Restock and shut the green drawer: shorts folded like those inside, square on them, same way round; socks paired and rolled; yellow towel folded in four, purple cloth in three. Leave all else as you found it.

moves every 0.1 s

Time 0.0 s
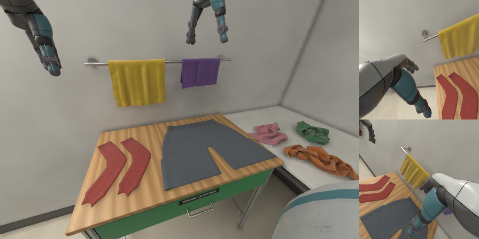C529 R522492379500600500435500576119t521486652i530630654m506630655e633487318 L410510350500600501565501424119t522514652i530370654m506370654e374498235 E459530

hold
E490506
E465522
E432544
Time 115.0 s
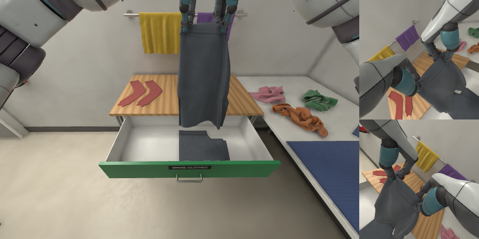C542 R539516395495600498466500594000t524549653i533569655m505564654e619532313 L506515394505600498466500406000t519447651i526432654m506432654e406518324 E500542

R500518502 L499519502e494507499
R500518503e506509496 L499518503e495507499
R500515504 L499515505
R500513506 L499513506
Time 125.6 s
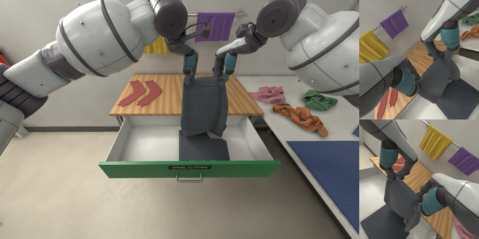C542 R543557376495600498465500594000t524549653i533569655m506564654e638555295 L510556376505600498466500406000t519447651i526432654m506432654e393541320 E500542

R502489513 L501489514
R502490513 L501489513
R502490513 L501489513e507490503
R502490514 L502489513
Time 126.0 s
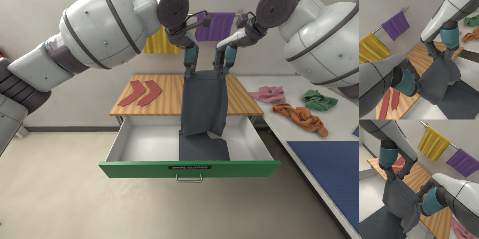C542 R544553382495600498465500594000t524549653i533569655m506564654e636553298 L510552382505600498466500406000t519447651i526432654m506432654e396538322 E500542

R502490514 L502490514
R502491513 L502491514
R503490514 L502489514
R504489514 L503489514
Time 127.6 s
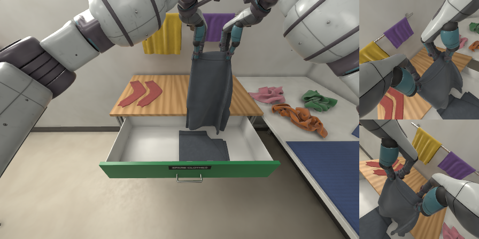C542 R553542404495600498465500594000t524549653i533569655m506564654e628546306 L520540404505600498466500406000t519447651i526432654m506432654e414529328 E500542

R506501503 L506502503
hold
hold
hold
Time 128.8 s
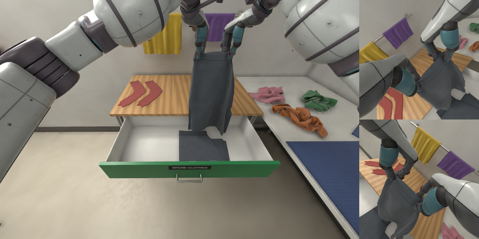C542 R555542405495600498465500594000t524549653i533569655m506564654e628546306 L522541405505600498466500406000t519447651i526432654m506432654e416530329 E500542

hold
hold
hold
hold
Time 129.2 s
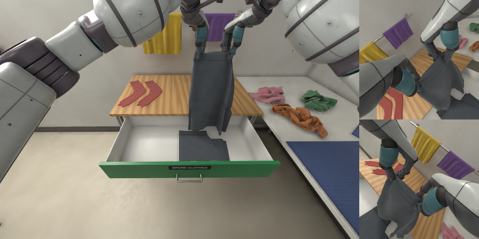C542 R555542405495600498465500594000t524549653i533569655m506564654e628546306 L522541405505600498466500406000t519447651i526432654m506432654e416530329 E500542

hold
hold
hold
hold
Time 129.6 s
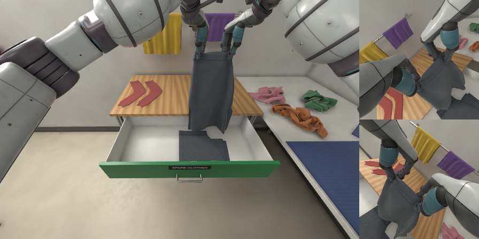C542 R555542405495600498465500594000t524549653i533569655m506564654e628546306 L522541405505600498466500406000t519447651i526432654m506432654e416530329 E500542

hold
hold
hold
hold
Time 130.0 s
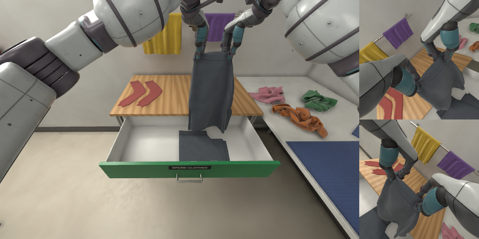C542 R555542405495600498465500594000t524549653i533569655m506564654e628546306 L522541405505600498466500406000t519447651i526432654m506432654e416530329 E500542

hold
hold
hold
hold
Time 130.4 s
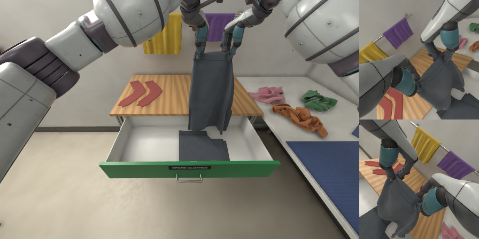C542 R555542405495600498465500594000t524549653i533569655m506564654e628546306 L522541405505600498466500406000t519447651i526432654m506432654e416530329 E500542

hold
hold
hold
hold
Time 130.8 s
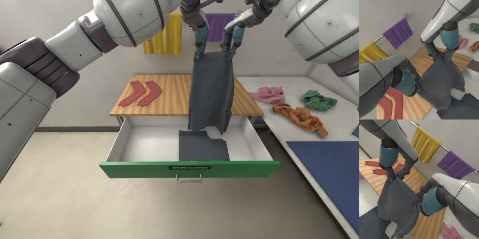C542 R555542405495600498465500594000t524549653i533569655m506564654e628546306 L522541405505600498466500406000t519447651i526432654m506432654e416530329 E500542

hold
hold
hold
hold
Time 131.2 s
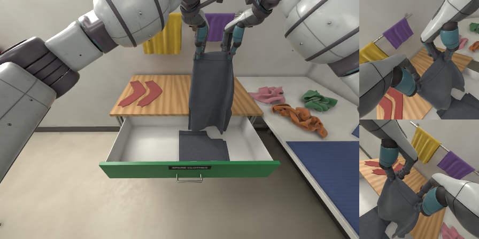C542 R555542405495600498465500594000t524549653i533569655m506564654e628546306 L522541405505600498466500406000t519447651i526432654m506432654e416530329 E500542

hold
hold
hold
hold
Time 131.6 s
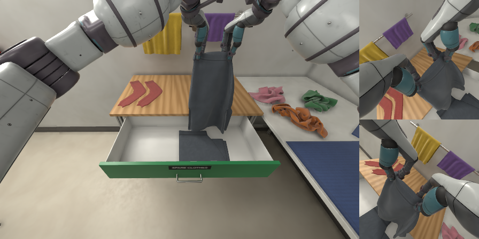C542 R555542405495600498465500594000t524549653i533569655m506564654e628546306 L522541405505600498466500406000t519447651i526432654m506432654e416530329 E500542

hold
hold
hold
hold
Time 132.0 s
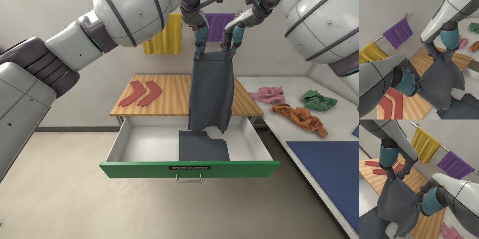C542 R555542405495600498465500594000t524549653i533569655m506564654e628546306 L522541405505600498466500406000t519447651i526432654m506432654e416530329 E500542

hold
hold
hold
hold
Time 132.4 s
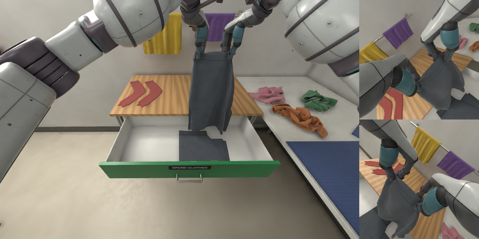C542 R555542405495600498465500594000t524549653i533569655m506564654e628546306 L522541405505600498466500406000t519447651i526432654m506432654e416530329 E500542

hold
hold
R503505500 L502506499
R506511500 L505512499
R506514500 L505514500
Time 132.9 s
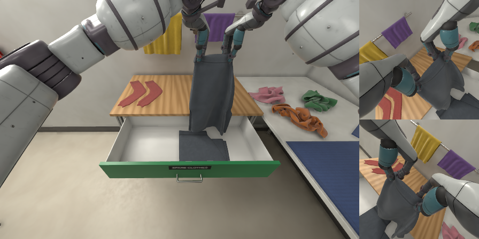C542 R556544405495600498465500594000t524549653i533569655m506564654e629548305 L523543404505600498466500406000t519447651i526432654m506432654e416531329 E500542

R504512500 L504512501
R502510499 L501510500
R500508499 L499508499
R497506497 L497506497
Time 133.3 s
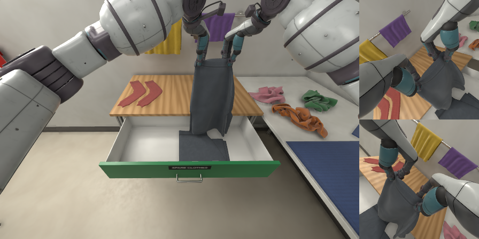C542 R557550405495600498465500594000t524549653i533569655m506564654e630550303 L523548404505600498466500406000t519447651i526432654m506432654e416534329 E500542

R495505495 L494506495
R492504492 L491505492
R489504489 L489504490
R488503487 L488503488e483500495
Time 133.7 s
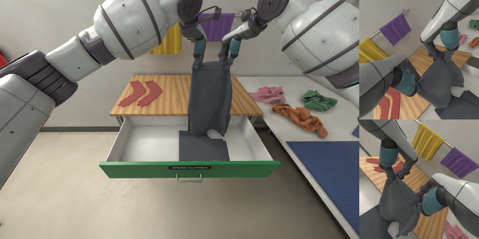C542 R553552401495600499465500594000t524549653i533569655m506564654e631552303 L520551401505600499466500406000t519447651i526432654m506432654e412536328 E500542

R489503487 L488502487
R491502488 L490502487
R493501488 L492502489
R493503488 L493503489
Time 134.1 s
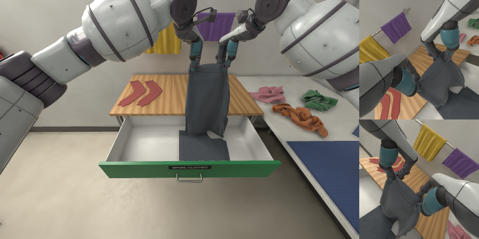C542 R549552396495600499465499594000t524549653i533569655m506564654e632553302 L516551396505600499466501406000t519447651i526432654m506432654e405536326 E500542

R493503488e505498496 L493502488
R493503488e504500496 L492502487
R494501487e503501497 L493502487
R494502486 L493502487
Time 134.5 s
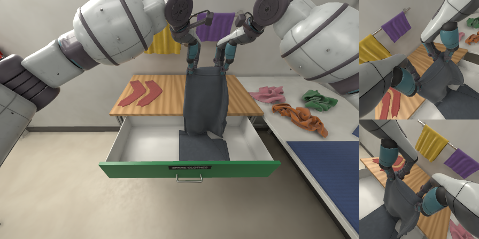C542 R546553390495600499465500594000t524549653i533569655m506564654e633553300 L513552390505600499466501406000t519447651i526432654m506432654e401537324 E500542

R495502487 L494503487
R495502487 L495501487
R496502487 L495502487
R496502486 L495502487
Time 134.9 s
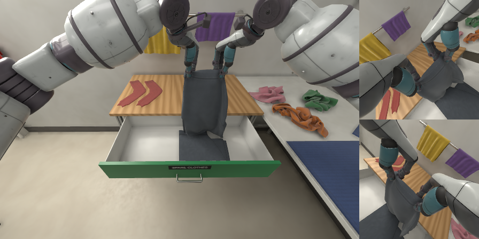C542 R544555385495600499466500594000t524549653i533569655m506564654e635554299 L511553385505600499466501406000t519447651i526432654m506432654e397538322 E500542

R497502486 L496502486
R497502486 L497502486
R497502487 L497503486
R498502487 L497503487
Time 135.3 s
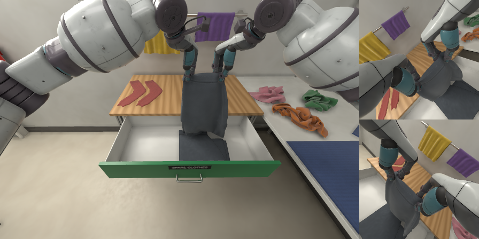C542 R543555380496600499466500594000t524549653i533569655m506564654e636555297 L509554379505600499466501406000t519447651i526432654m506432654e394540321 E500542

R498503486 L497502487e494499497
R498503486 L497502486e495496497
R498502486 L497502486
R498502486 L498502486
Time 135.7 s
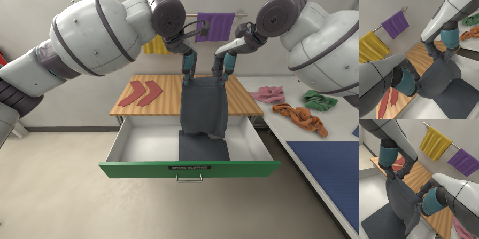C542 R541557373495600499466499594000t524549653i533569655m506564654e639556295 L508556373505600499466501406000t519447651i526432654m506432654e391540319 E500542

R498503485 L498503486
R498503486 L498503486
R498502485 L498502486
R499502485 L498502485
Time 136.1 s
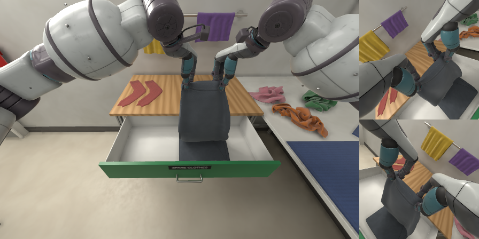C542 R541559367496600499466500594000t524549653i533569655m506564654e640557292 L507557367505600499466501406000t519447651i526432654m506432654e389541318 E500542

R499502485e507498493 L499503485
R500502485499500501500 L499503485
R500502486 L499502486
R500502491 L500501491
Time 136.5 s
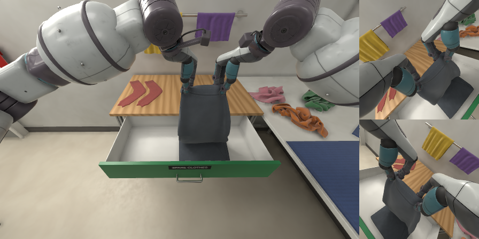C542 R540560361495600498466500594000t524549653i533569655m506564654e643556289 L507558361505600499466501406000t519447651i526432654m506432654e387542317 E500542

R500500497
hold
hold
hold
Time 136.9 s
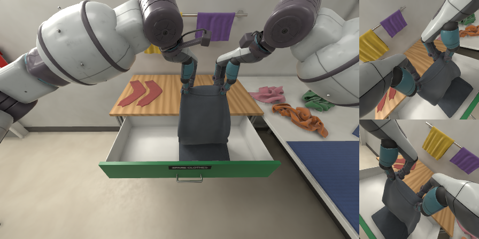C542 R540560361495600498466500594000t524549653i533569655m506564654e643557289 L507559361505600498466500406000t519447651i526432654m506432654e387542317 E500542

hold
hold
hold
hold
hold
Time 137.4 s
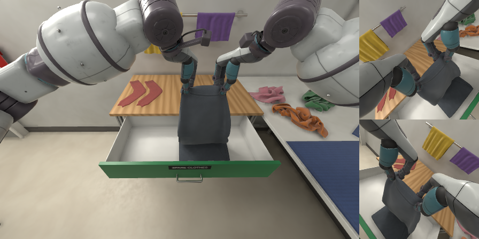C542 R540560361495600498466500594000t524549653i533569655m506564654e643556289 L507559361505600498466500406000t519447651i526432654m506432654e387542317 E500542

hold
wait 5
R503497501 L502499501
R506494503 L505498503
R508493504 L507497503
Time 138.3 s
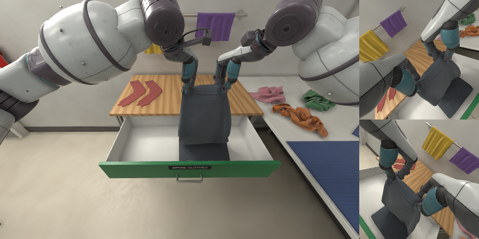C542 R541559361495600498466500594000t524549653i533569655m506564654e644556289 L508558361505600498466500406000t519447651i526432654m506432654e388541318 E500542

R508494503 L508497503
R508494503 L507498503
R508495502 L507498503
R507496502 L507498502e505495503
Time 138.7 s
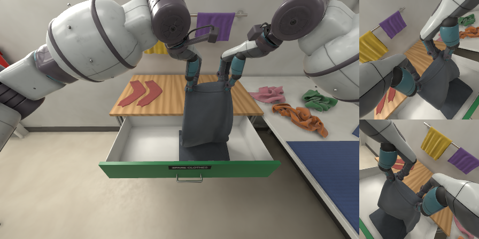C542 R545557363495600498466500594000t524549653i533569655m506564654e645555288 L511557363505600498466500406000t519447651i526432654m506432654e392541319 E500542

R507496502 L507499501
R508497501 L507499501
R508498500 L507499501
R508499500 L507500500
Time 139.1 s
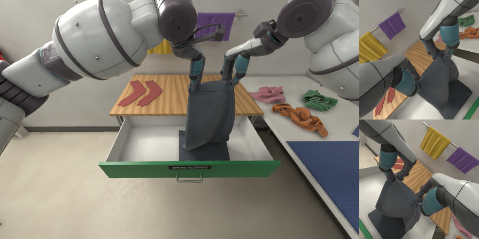C542 R548556363495600498465500594000t524549653i533569655m506564654e646555286 L515557363505600498466500406000t519447651i526432654m506432654e394539321 E500542

R508499500 L507500500
R508499500 L507500500
R508499500 L508500500
R508500500 L508501500
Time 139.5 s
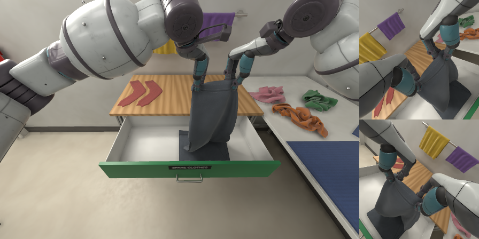C542 R551555363495600498466500594000t524549653i533569655m506564654e648555284 L518557363505600498466500406000t519447651i526432654m506432654e397539322 E500542

R507500500 L507500500
R505500500 L504500500
hold
hold
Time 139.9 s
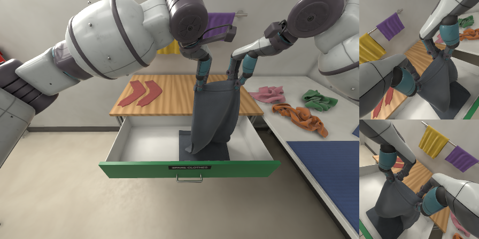C542 R553556363495600498466500594000t524549653i533569655m506564654e649555282 L520557363505600498466500406000t519447651i526432654m506432654e399539323 E500542

hold
hold
hold
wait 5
R501495504 L500495504
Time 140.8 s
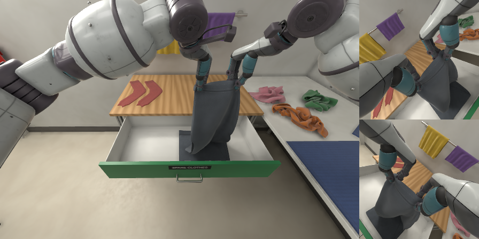C542 R553556363495600498466500594000t524549653i533569655m506564654e649555282 L520557363505600498466500406000t519447651i526432654m506432654e399539323 E500542

R502491509 L501490509
R502490512 L502489512
R502491512 L502490512
R502491511 L502490511
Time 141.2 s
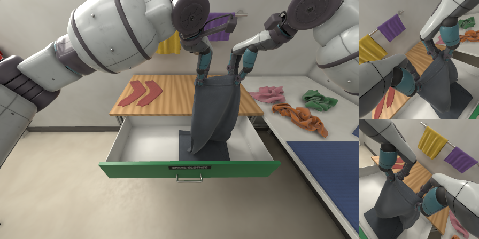C542 R554552368495600498465500594000t524549653i533569655m506564654e647554285 L521553368505600498466500406000t519447651i526432654m506432654e401537324 E500542

R502490511 L501490511
R502491512e496493507 L502490511e505491501
R502491512 L502490512
R502491512 L502491513
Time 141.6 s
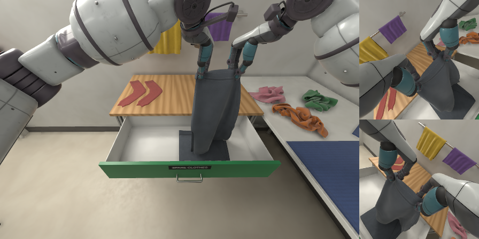C542 R555548373495600498465500594000t524549653i533569655m506564654e645551288 L522549372505600498466500406000t519447651i526432654m506432654e403534325 E500542

R502492512 L502492513
R503493513 L502492513
R503493513 L502493513
R502493513 L502493512
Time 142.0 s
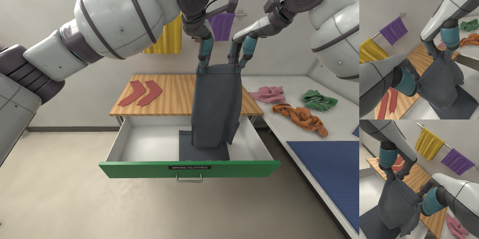C542 R556546377494600498465500594000t524549653i533569655m506564654e642550291 L522546377505600498466500406000t519447651i526432654m506432654e406533326 E500542

R502494513501500499500 L502493512
R503494513 L502494513
R503494513 L503495514
R502495514 L502495515
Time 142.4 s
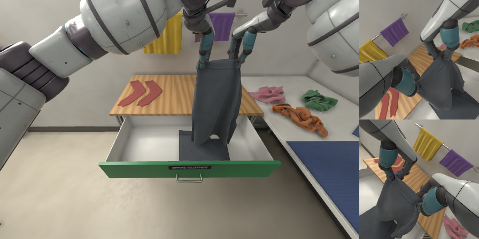C542 R557543383495600498466500594000t524549653i533569655m506564654e640549295 L523543383505600498466500406000t519447651i526432654m506432654e409531327 E500542

R503495515 L502495515
R503495515 L503495515e508492502
R503495516 L503495515
R503496516 L503495516
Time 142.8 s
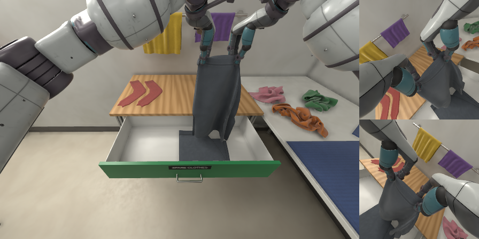C542 R558541391495600498465500594000t524549653i533569655m506564654e637548298 L525541390505600498466500406000t519447651i526432654m506432654e413529328 E500542

R503496516 L503496516
R503496516 L503497516
R503496515 L503497515
R503497514 L502498514
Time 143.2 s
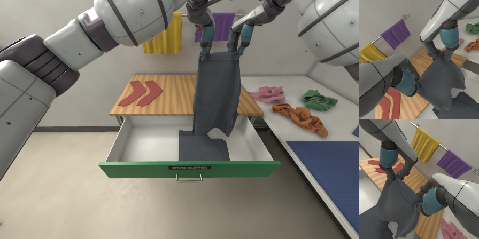C542 R559540397495600498465500594000t524549653i533569655m506564654e633547301 L526540397505600498466500406000t519447651i526432654m506432654e417528329 E500542

R503498513 L502498512
R503500511 L502500511
R503501509 L502502510
R503503508 L502503509
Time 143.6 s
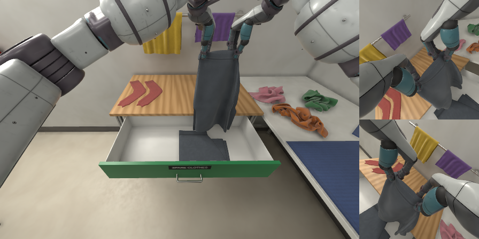C542 R560540403495600498465500594000t524549653i533569655m506564654e631547303 L527540402505600498466500406000t519447651i526432654m506432654e420528329 E500542

R502503507e499499501 L502504507
R501502504e500496501 L501502504
R501500501
hold
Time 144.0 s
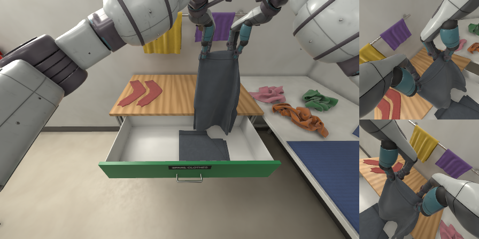C542 R561541404495600498465500594000t524549653i533569655m506564654e631546303 L528540404505600498466500406000t519447651i526432654m506432654e421529330 E500542

L500499499
R500499500
hold
hold
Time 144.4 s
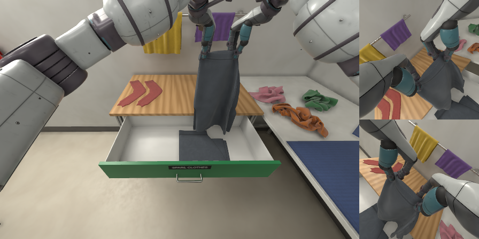C542 R561541405495600498465500594000t524549653i533569655m506564654e631546303 L528540404505600498466500406000t519447651i526432654m506432654e421529330 E500542

hold
hold
hold
hold
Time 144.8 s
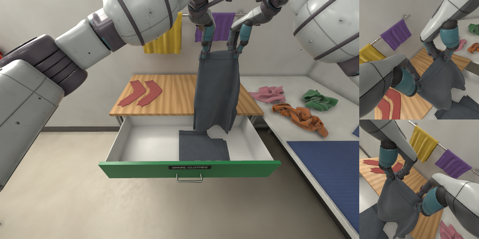C542 R561541405495600498465500594000t524549653i533569655m506564654e631546303 L528540404505600498466500406000t519447651i526432654m506432654e421529330 E500542

R503505500 L502506500
R505511500 L505512500e500503500
R506514500 L505514500
R504512500 L504511500
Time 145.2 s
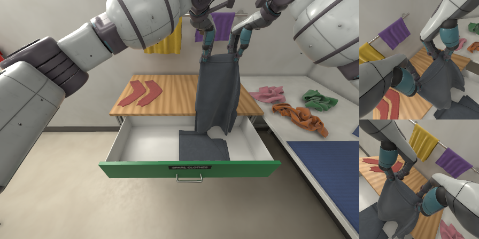C542 R563545405495600499465500594000t524549653i533569655m506564654e632548302 L529544404505600498466500406000t519447651i526432654m506432654e421530330 E500542

R502510499 L502510500
R500508499 L499509499
R497506497 L496507497
R495505495 L494506495
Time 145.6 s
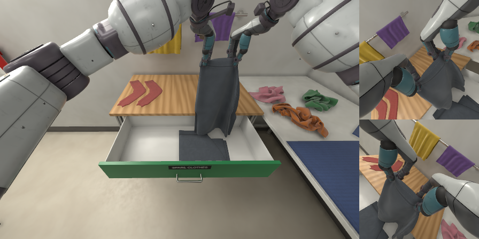C542 R563548404495600499465500594000t524549653i533569655m506564654e633550301 L530548404505600498466500406000t519447651i526432654m506432654e420532330 E500542

R492504492 L491504492
R489504489 L489503489
R488503488 L488503488
R489502488 L489503488
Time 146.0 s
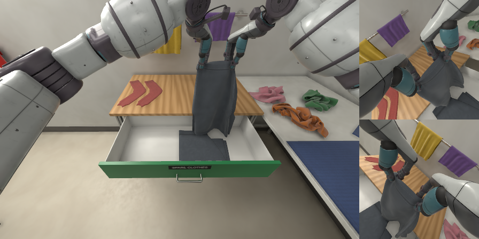C542 R558551400495600499466500594000t524549653i533569655m506564654e634551300 L525550400505600499466500406000t519447651i526432654m506432654e415535329 E500542

R491502488 L490503488
R492503488 L492503488
R493503488 L492502488
R493503487 L493502488
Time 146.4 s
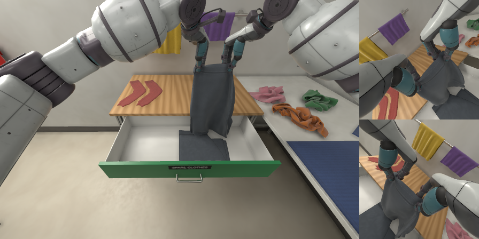C542 R555552395495600499466499594000t524549653i533569655m506564654e635553299 L521552395505600499466501406000t519447651i526432654m506432654e409536327 E500542

R493502487 L493502488e491499497
R494501487 L493502488e489498496
R494501487 L494501487
R494502487 L494502486
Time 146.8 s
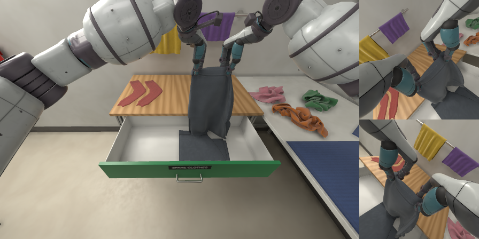C542 R552553390495600499466499594000t524549653i533569655m506564653e637554297 L519553390505600499466501406000t519447651i526432654m506432654e405537325 E500542

R495503487 L494502487
R496502487 L495502487
R496502486 L496502487
R497502486 L496502486
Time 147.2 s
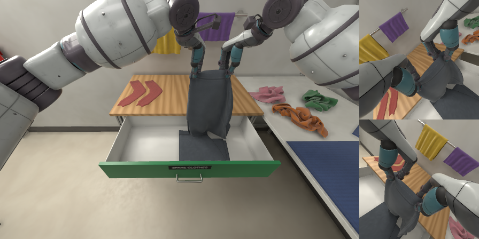C542 R550554384495600499466500594000t524549653i533569655m506564653e638555295 L517554384505600499466501406000t519447651i526432654m506432654e401538324 E500542

R497502486e506498494 L496503486
R497502487 L497503486
R497502486 L497503487
R497503486 L497503487
